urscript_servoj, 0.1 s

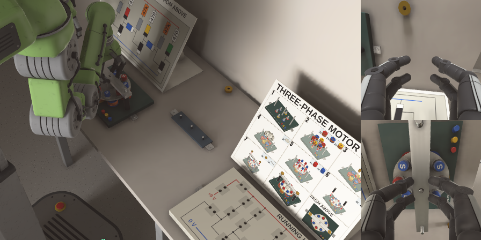R joints -32 -13 57 66 124 142 -10, 425 12 881, 0 -1 -100, -97 24 0, 22, tips 18 -18 145, 18 20 146, -18 20 146, -18 -18 146. L joints 11 -16 66 58 128 138 18, 482 279 891, 0 0 -100, 13 99 0, 36, tips 18 26 147, 18 -26 147, -18 -26 147, -18 26 147. Torso joints 740. Base. Camera -352 -910 2005, 52 41 -75, 62 -78 0
servoj([-0.5552, -0.2292, 0.9890, 1.1515, 2.1640, 2.4734, -0.1712]) # right
rq_move(211) # right
set_thumb([0.018, -0.018, 0.145]) # right
set_index([0.018, 0.020, 0.146]) # right
set_middle([-0.018, 0.020, 0.146]) # right
set_ring([-0.018, -0.018, 0.146]) # right
servoj([0.1995, -0.2765, 1.1448, 1.0176, 2.2272, 2.4088, 0.3206]) # left
rq_move(182) # left
set_thumb([0.018, 0.026, 0.147]) # left
set_index([0.018, -0.026, 0.147]) # left
set_middle([-0.018, -0.026, 0.147]) # left
set_ring([-0.018, 0.026, 0.147]) # left
set_torso([0.740])
set_base([0.000, 0.000, 0.0000])

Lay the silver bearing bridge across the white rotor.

servoj([-0.5549, -0.2270, 0.9855, 1.1519, 2.1665, 2.4705, -0.1685]) # right
rq_move(241) # right
set_thumb([0.018, 0.000, 0.138]) # right
set_index([0.018, -0.008, 0.133]) # right
set_middle([-0.018, -0.008, 0.133]) # right
set_ring([-0.018, 0.007, 0.134]) # right
set_ring([-0.018, 0.026, 0.146]) # left
set_base([0.000, 0.000, -0.0002])
